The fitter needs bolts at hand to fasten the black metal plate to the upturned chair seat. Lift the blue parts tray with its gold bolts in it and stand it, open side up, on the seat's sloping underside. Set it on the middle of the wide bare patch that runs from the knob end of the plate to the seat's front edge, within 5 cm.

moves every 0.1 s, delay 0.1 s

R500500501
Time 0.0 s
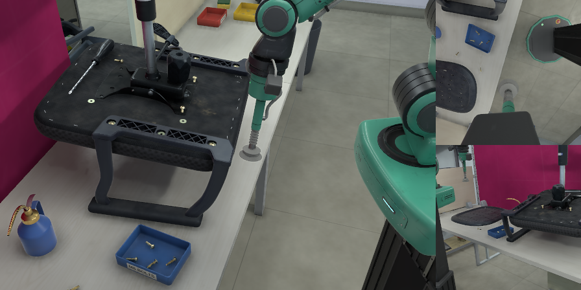C538 R518638418488598485599513509040e594530424

R498502502
R496507503500499500500
R491515504500498500500
R485525506501497500500
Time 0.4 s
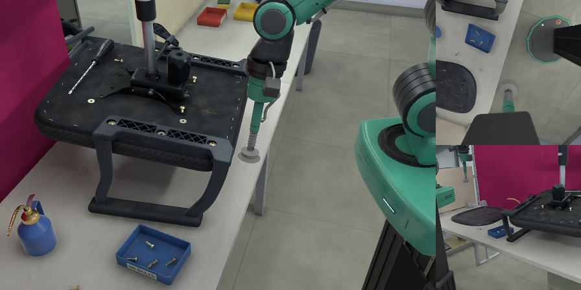C538 R517641419489598485599513510040e591530424

R478535505502495501500
R471544501503492502500
R468549497504490502500
R467551495504489502500
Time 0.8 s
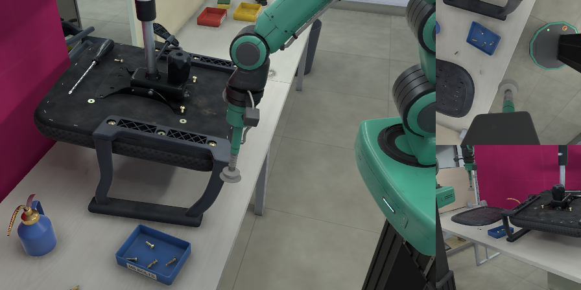C538 R505658419489599488597513521040e570535425

R467551496504487502500
R468552499505486503500
R469552505505486503500
R470551511505486503500
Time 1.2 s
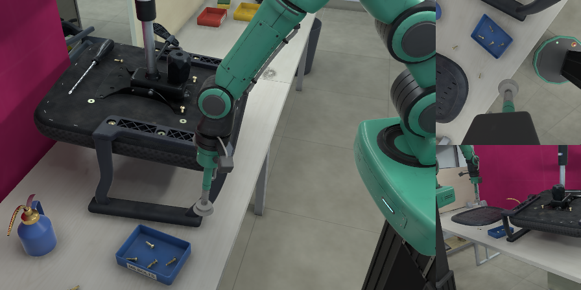C538 R491681418489599492590513541040e547549424

R471551517505486504500
R472550521504486504500
R473549524504487503500
R474548527505488503500
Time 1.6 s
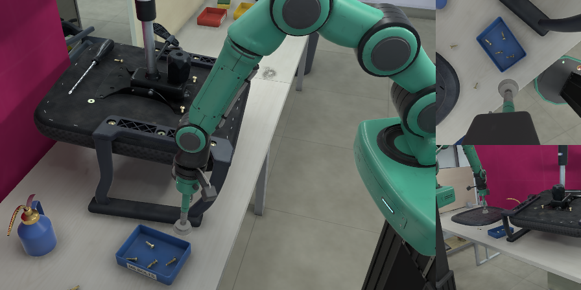C538 R479703426487599496580513559040e531568427

R475547529504489503500
R476545529503490502500
R479540527503493502500
R484533524503495502500
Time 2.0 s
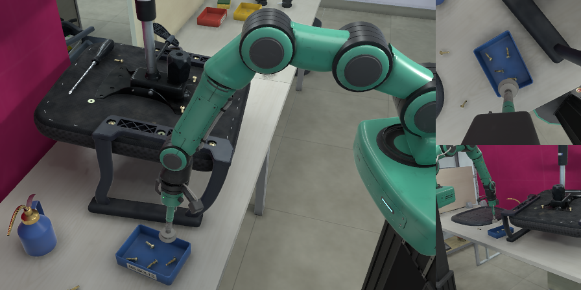C538 R468722437486599499570511570040e522588433

R489523517
R493514511
R496507506
hold
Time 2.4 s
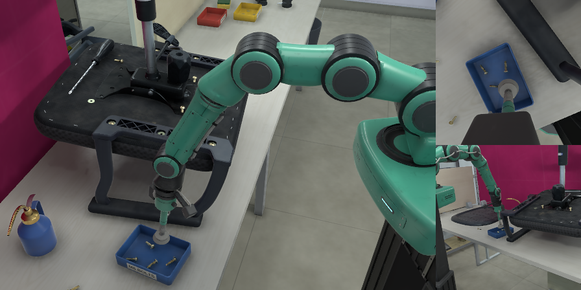C538 R465730443485599500569511572040e521597436

hold
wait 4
R502499501
hold
hold
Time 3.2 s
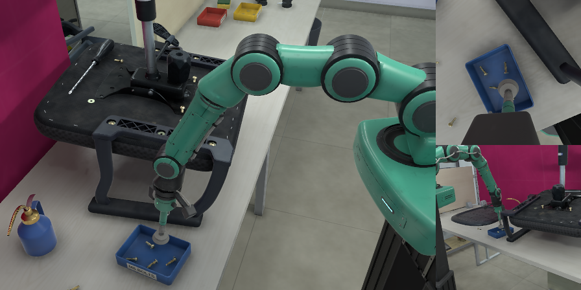C538 R465730443485599500569511572040e521597436

R501500500
R501504499500499500500
R501510498
R501518498
R500524498
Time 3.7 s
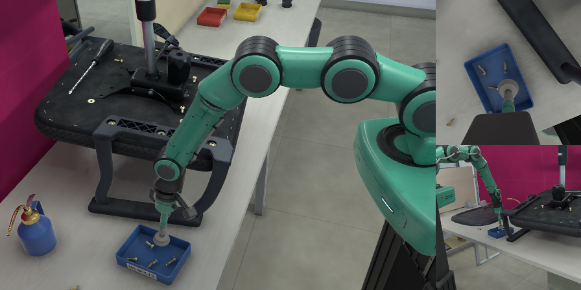C538 R465733442485599500568511573040e520601435

R501524499
R501520500500500501500
R500516501
R500514501
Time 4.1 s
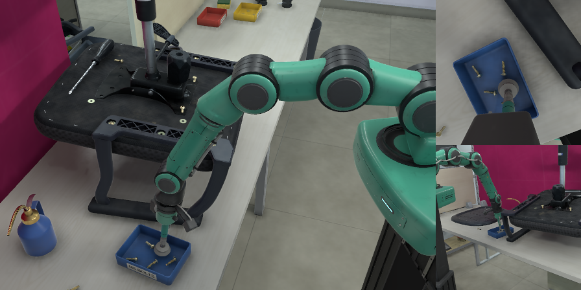C538 R465743442485599500568511573040e520610435

R498510500
R499509500
R500506500
hold
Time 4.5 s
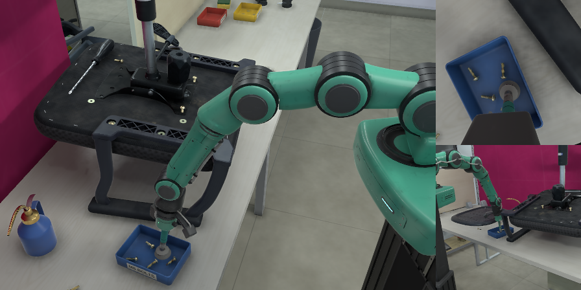C538 R464747442484599500568511573040e520615435

hold
hold
R502500500500500500460
hold
hold
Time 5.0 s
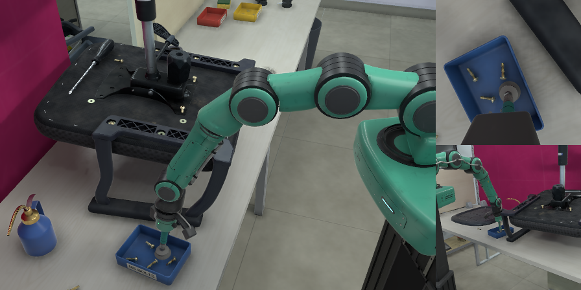C538 R464747442484599500568511573040e520615435

hold
hold
hold
R495498502500500501500
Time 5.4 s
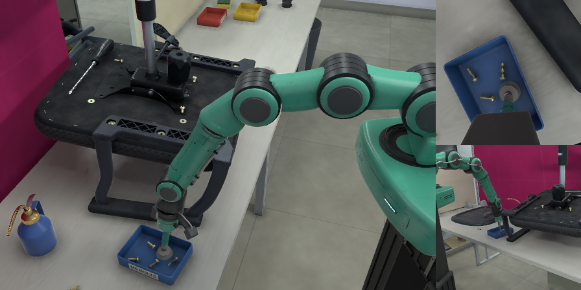C538 R465747442485599500568511573000e520615435

R495494501502500502500
R497485500503500504500
R500476498504500504500
R501464497504502504500
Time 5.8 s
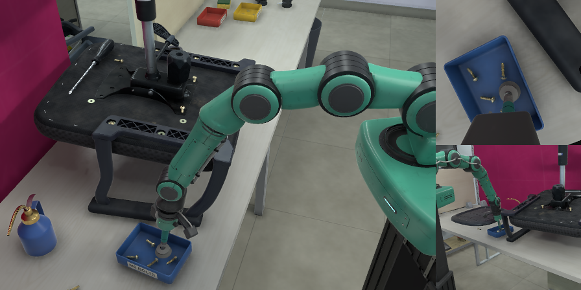C538 R464743441482598503568510573000e520608433

R502454494502504502500
R504448491500507500500
R506448489499509500500
R509448488500510500500
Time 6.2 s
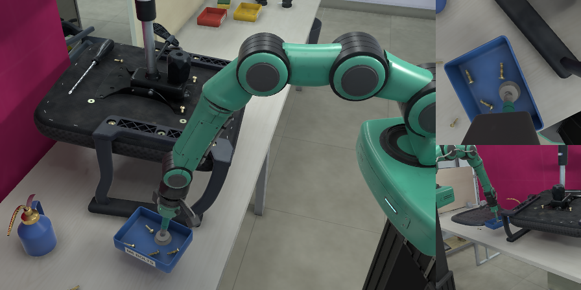C538 R466723438480598507573510568000e523587429

R511448488500510500500
R514448490500511499500
R517449493499512500500
R522451498499513500500
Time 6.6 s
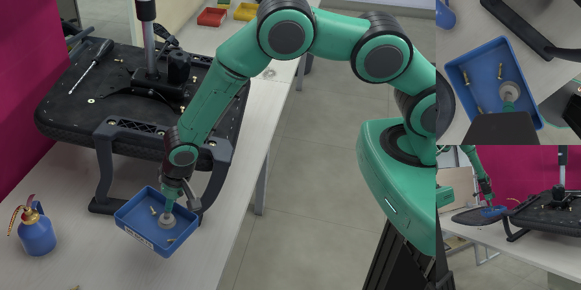C538 R472700433481598511583510556000e532567425

R527454505500514500500
R529458514500514500500
R531463523500515500500
R531471532500515500500
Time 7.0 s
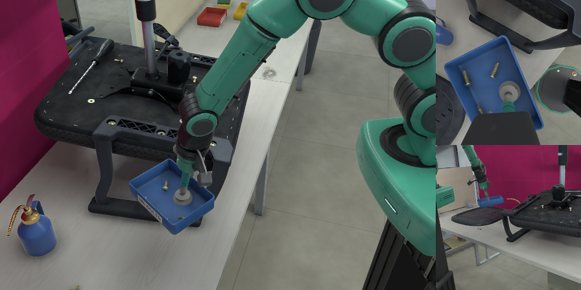C538 R484681436483598514592511538000e546551426

R531478539500516500500
R530484543501516500500
R528488546501515500500
R526492549501515501500
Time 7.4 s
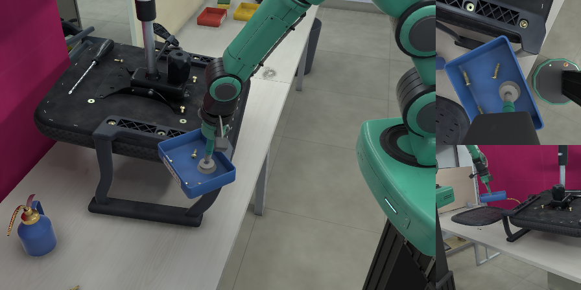C538 R498672453487598517598511515000e557544433

R524496551502516501500
R522499553502515501500
R520500554502515501500
R517502554502514501500
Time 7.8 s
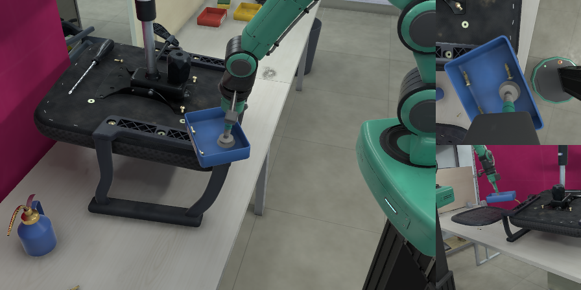C538 R509670474490598520599512493000e561543441

R515504555502514501500
R512506555502513501500
R509507556502512501500
R505509556503512501500
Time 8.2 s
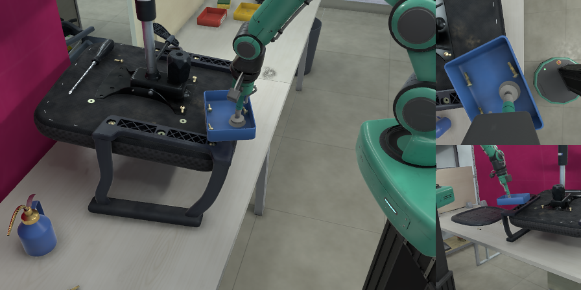C538 R515672497493597522596513474000e561547453

R501511556503511501500
R495513555502509500500
R490513554502508500500
R487513550502507501500
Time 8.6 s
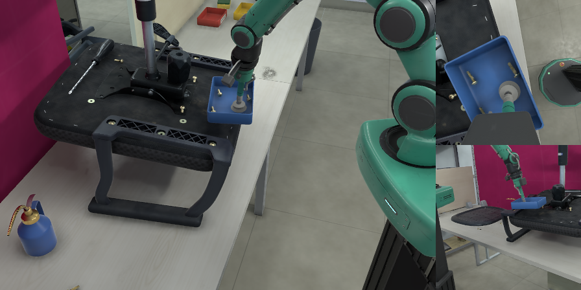C538 R515677520496597524590513459000e556558466

R485512542502505501500
R486510531
R489507520
R493504511
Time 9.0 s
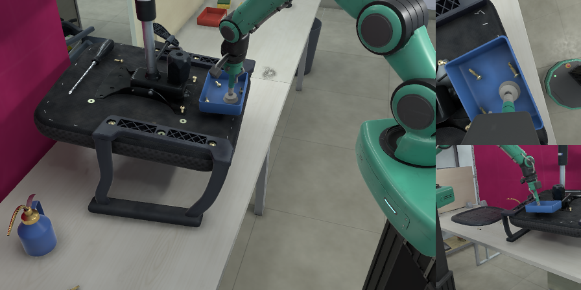C538 R509682536497597525588514454000e552568473

R496501505
hold
hold
hold
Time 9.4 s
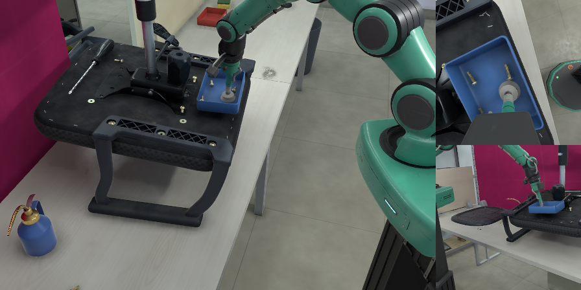C538 R509682537497597525588515454000e552569474

hold
R498501502
R496501502
R496502503
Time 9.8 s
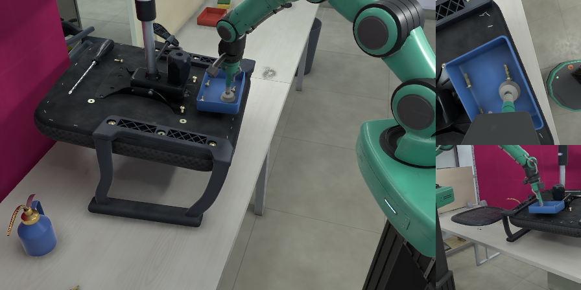C538 R508683537497597525588515454000e552570474

hold
hold
R498500501
hold
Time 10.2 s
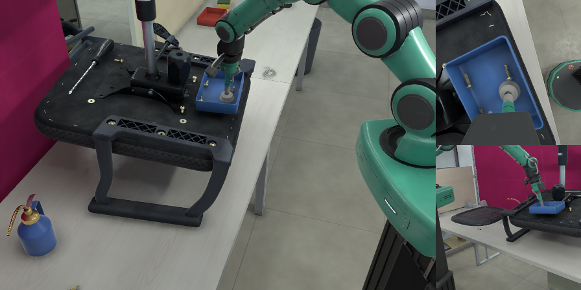C538 R508683538497597525588515454000e552570474

R498501501501500501500
R496504503500500502500
R494508504499500504500
R493512505497500506500
R494514505496500508500
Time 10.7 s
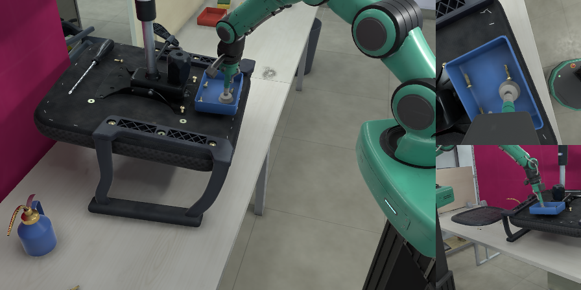C538 R506685538493597524587517454000e552572476

R495514504496499508500
R495512502498499506500
R496509502
R497506501
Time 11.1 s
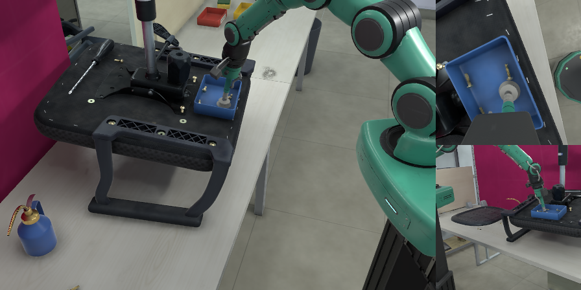C538 R505691539484597518586523454000e553575479

hold
hold
R498504501500501500530
hold
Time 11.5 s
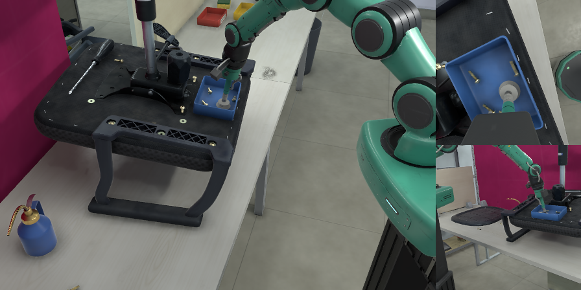C538 R505691539484597518586522454000e553576479

hold
hold
hold
hold
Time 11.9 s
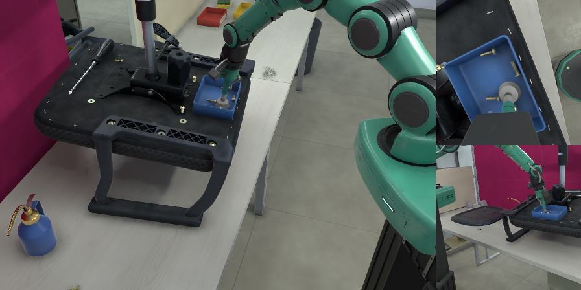C538 R504692540484597518585522453040e553575479

R502498497
R503495496
R503491495
R503487495
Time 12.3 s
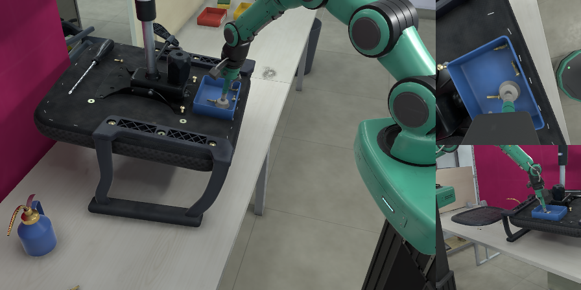C538 R504690539484597518585523453040e554573478

R503482496
R504476498501500501500
R505474498
R507476494501500501500
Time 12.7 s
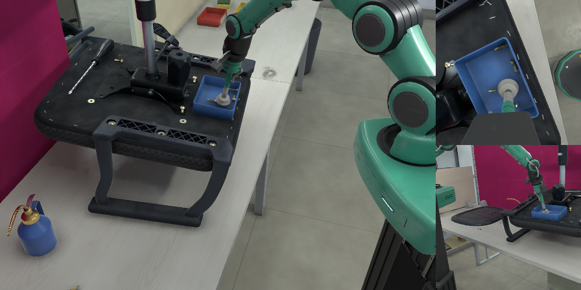C538 R506682538483597519585524453040e557566475

R510479489502500501500
R517484480503500502500
R524487471503500502500
R528491465502500502500
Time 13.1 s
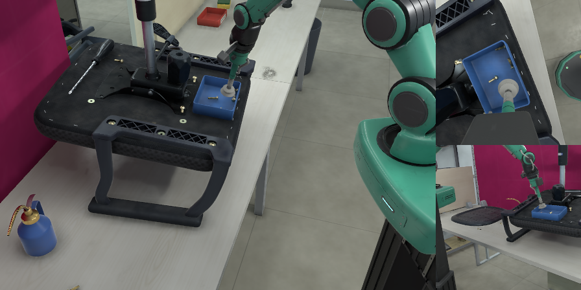C538 R511674532481596522585527454040e563555468

R528494465502500502500
R525497469
R519498477
R512499485
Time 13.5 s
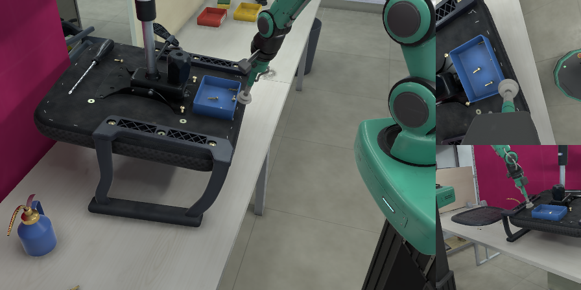C538 R522672519478594525584531455040e569547459

R507499492
R503499496
hold
hold
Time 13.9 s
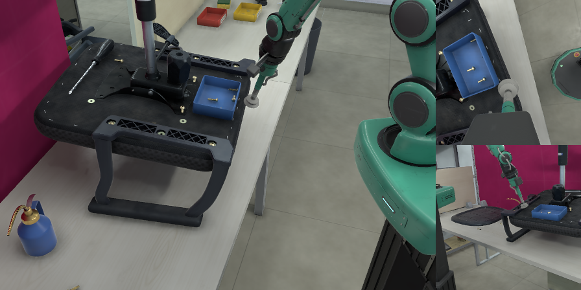C538 R525671515479595524584531455040e571546458

hold
hold
hold
R501499499
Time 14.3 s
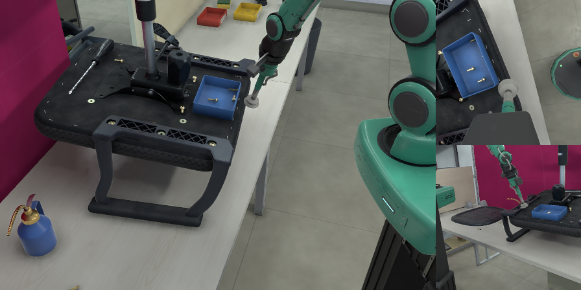C538 R525671515479595524584530455040e571546458

hold
R501499499
hold
hold
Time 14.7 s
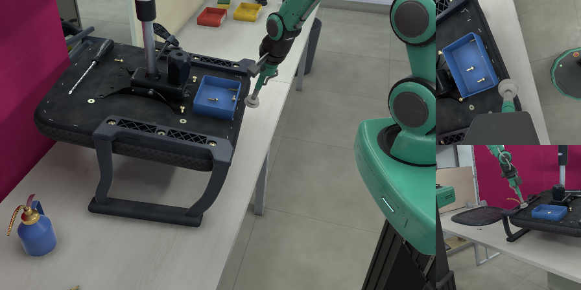C538 R525671515479595524584530455040e571546458

hold
hold
hold
hold
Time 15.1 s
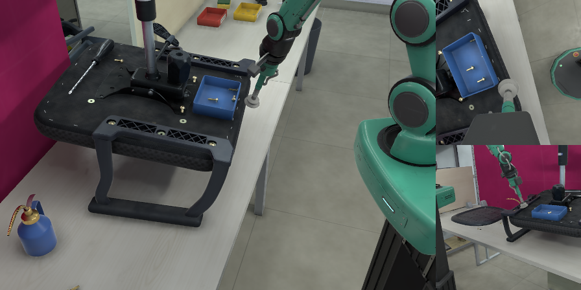C538 R525671515479595524584530455040e571546458

hold
hold
hold
hold
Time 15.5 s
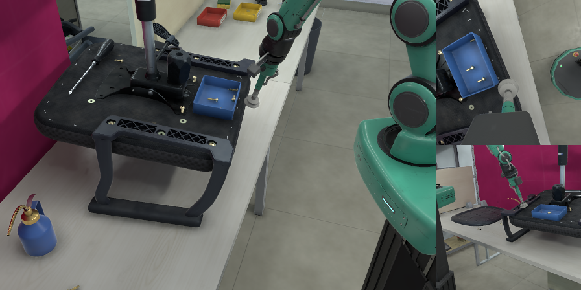C538 R525671515479595524584530455040e571546458

done
